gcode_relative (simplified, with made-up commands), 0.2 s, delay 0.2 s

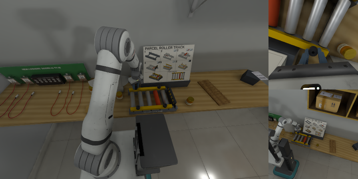R -147 -489 92, 0 0 -100, 89 45 0, 28. Base. Head -95 50. Camera -83 74 746, -6 -64 -77, -100 9 0

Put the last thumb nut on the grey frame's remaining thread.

G91 G1 X-0.5 Y-0.3 Z-0.1 A0.0 B0.0 C-7.8 S0.0
